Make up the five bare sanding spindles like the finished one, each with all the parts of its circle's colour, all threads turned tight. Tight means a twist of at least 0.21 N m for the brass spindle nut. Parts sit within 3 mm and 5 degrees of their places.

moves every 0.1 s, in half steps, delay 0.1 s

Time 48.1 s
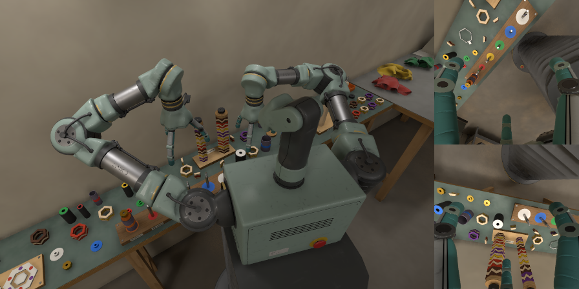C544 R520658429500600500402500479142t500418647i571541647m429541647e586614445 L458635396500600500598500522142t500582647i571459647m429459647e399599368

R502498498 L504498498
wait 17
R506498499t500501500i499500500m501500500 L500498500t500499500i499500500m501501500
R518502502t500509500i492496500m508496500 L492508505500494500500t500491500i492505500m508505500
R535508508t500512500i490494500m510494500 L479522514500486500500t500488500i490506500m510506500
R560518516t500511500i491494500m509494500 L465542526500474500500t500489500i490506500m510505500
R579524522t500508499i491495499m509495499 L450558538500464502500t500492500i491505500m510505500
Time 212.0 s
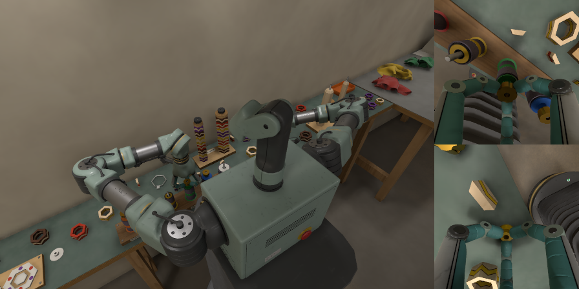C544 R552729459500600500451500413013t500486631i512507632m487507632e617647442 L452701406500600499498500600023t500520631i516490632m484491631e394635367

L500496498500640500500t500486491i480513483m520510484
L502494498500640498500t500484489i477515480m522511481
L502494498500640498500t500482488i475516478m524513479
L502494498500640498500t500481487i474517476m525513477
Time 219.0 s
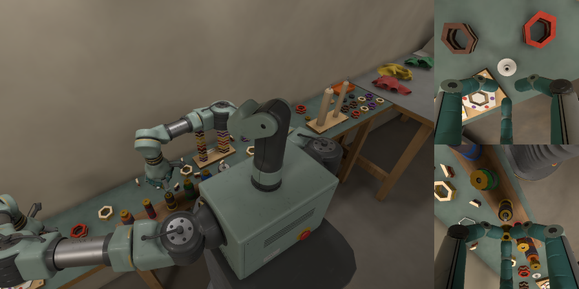C544 R432688394500600501451500413013t500486631i512507632m487507632e493635430 L325707348500600500586500551029t500523632i519488633m480489633e378629305

hold
L506494499
hold
hold
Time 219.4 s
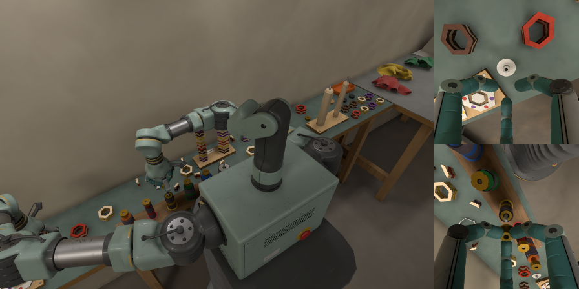C544 R433688395500600500451500413013t500486631i512507632m487507632e493635430 L325707348500600500586500551029t500523632i519488633m480489633e378629304

R504508500 L504510500
R504520500 L502526500
R504534500 L502550500
R502540500t500505497i493496495 L502566498
R502538500 L504578498
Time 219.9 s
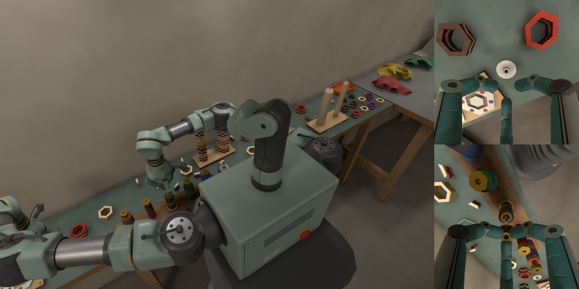C544 R433691395500600501451500413013t500486631i512507632m487507632e494637430 L325711348500600500586500551029t500523632i519488633m480489633e378631306

R502532500 L504578498
R504526500 L504566500
R504522500 L504548500
L504526500
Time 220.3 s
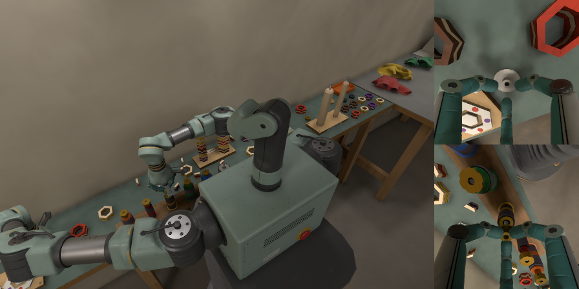C544 R433697395500600500451500413013t500486632i512507632m487507632e494641430 L325725348500600499586500551029t500523632i519488633m480489633e378637310

hold
R504500498
Lt500496500i497503500m504502500
Lt500495500i496503500
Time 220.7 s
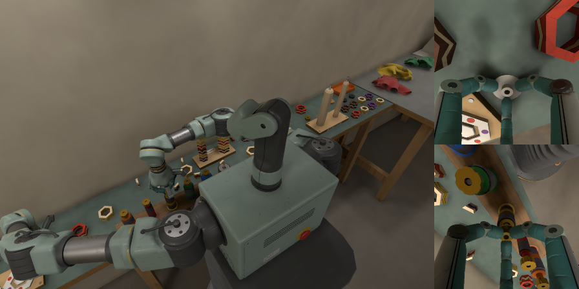C544 R433699395500600500451500413013t500486632i512507632m487507632e494642430 L325729348500600500586500551029t500523632i519488633m480489633e378640311

Li496503500m504503500
Lt500496500i496503500m504503500
Lt500497500i496503500m504503500
Lt500496500i496502500m504502500
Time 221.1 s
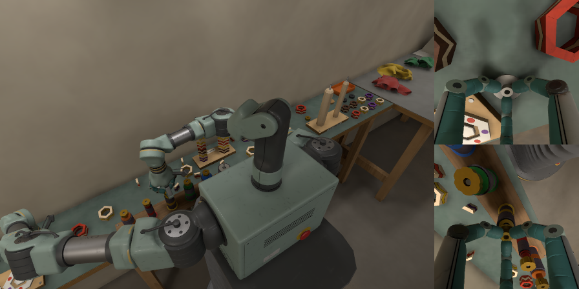C544 R433699395500600500451500413013t500486632i512507632m487507632e494642430 L325729348500600500586500551019t500517632i515492633m485491633e378640311

Lt500499500i498501500m502501500
Lt500499498i496502497m503502497
Lt500497497i493504495m507504495
Lt500494496i491505493m509505493
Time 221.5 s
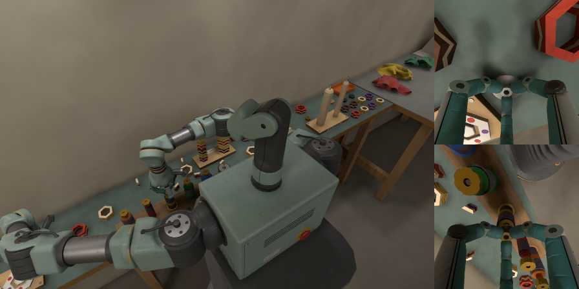C544 R433699395500600500451500413013t500486632i512507632m487507632e494642430 L325729348500600500586500551015t500516633i513493633m487493633e378640311

hold
Lt500495497m508504495
R504496500
hold
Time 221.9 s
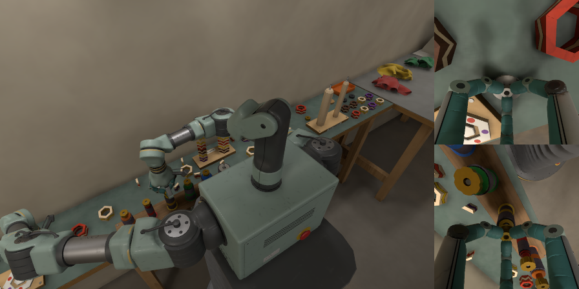C544 R433699395500600500451500413013t500486632i512507632m487507632e494642430 L325729348500600500586500551013t500515631i512494632m487494632e378640311

hold
hold
R502510500 L506478497
R502520500 L506456499
R504528500 L506426499
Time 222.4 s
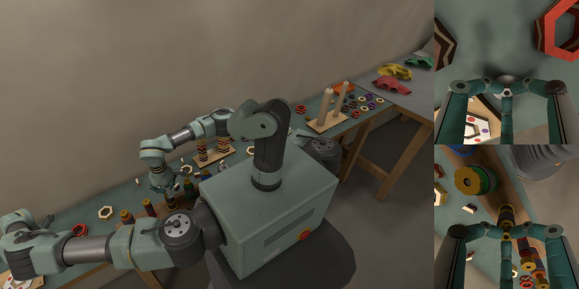C544 R433700395500600500451500413013t500486632i512507632m487507632e494643430 L325727348500600500586500551013t500515631i512494632m487494632e378639311

R504524500 L508402499
L515380504
R504506500t500504498i495497497m506496496 L527370509
Rt500501499i498499499m502499499 L551372523
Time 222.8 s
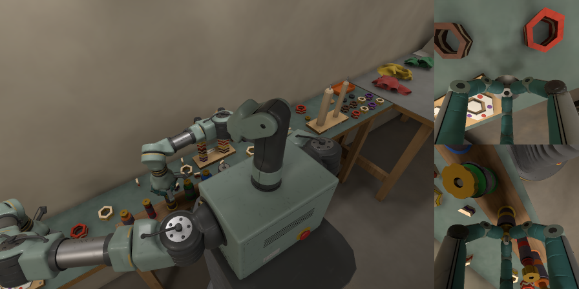C544 R433704395500600500451500413013t500486632i512507632m487507632e494646430 L326711349500600500586500551013t500515631i512494632m487494632e378632305

Rt500499500i501500500m499500500 L572384533
Rt500498500i502501500m498501500 L595408544
R502494500t500497500i503502500m497502500 L610432551
R502480500t500496500i503502500m497502500 L621458558
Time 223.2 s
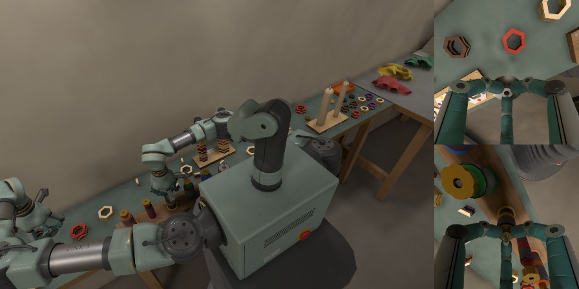C544 R433704395500600500451500413016t500484632i514507632m486508632e494646430 L338693355499600500586501551013t500515631i512494632m487494632e379624298

R504464502i503502500m497502500 L627474561
R519448510t500491500i508505500m492505500 L629484563
R539442526 L631488560e497486526
R565450547t500494501 L631490560e496484537
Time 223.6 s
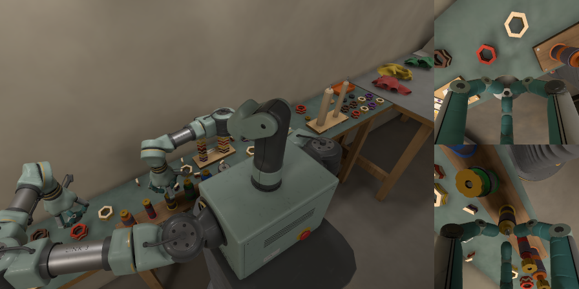C544 R434699396500600501451500413030t500476632i520511632m480511632e495643430 L359689365499600499586501551013t500515631i512494632m487494632e380622297

R588464567m498502501 L631488562e495482549
R603476580 L631490562e494488561
R609482583 L631490562e495486571
R611488581 L629490561e499484581
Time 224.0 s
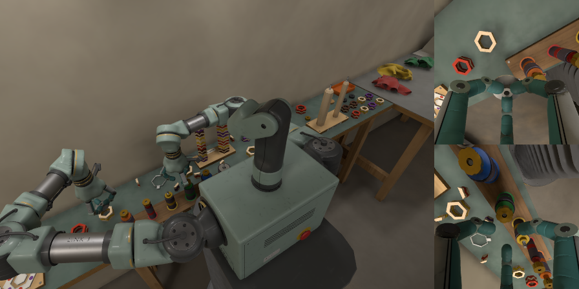C544 R448693407499600501451500413039t500472633i523513632m476514633e506639442 L380688376499600499586501551013t500515631i512494632m487494632e379619305

R613492577 L629490561
R614496574 L629490561
R616498572 L629490561
R620502568 L631490560
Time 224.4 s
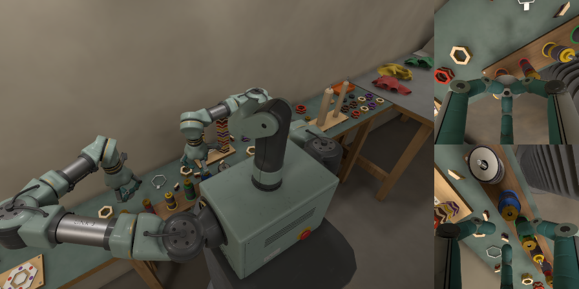C544 R467692420499600500451500413039t500472633i523513632m476514633e526638453 L402686386499600499586501551013t500515631i512494632m487494632e379617319

R622504566 L629490561
R623508561 L629492563
R623512559 L629492563
R625514555 L629492561
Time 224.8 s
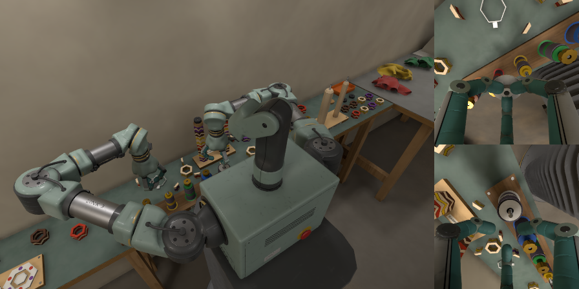C544 R487693432499600500451500413039t500472633i523513632m476514633e548638460 L424685397500600499586501551013t500515631i512494632m487494632e382615339

R624516553 L629492561
R624516553 L629492561
R624516553 L629494561
R624516553 L629496561
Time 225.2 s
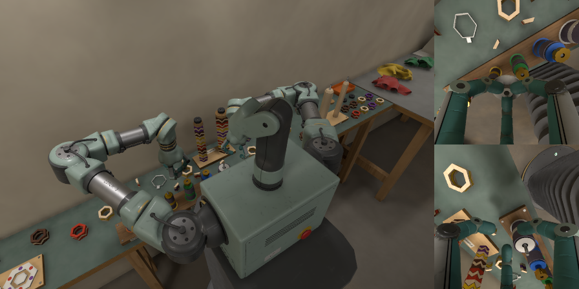C544 R508696441499600500451500413039t500472633i523513632m476514633e573638460 L446684408500600499586501551013t500515631i512494632m487494632e392614360

R624516551 L629498559
R624516551 L629498559
R624516551 L627500557
R622516551 L620502554
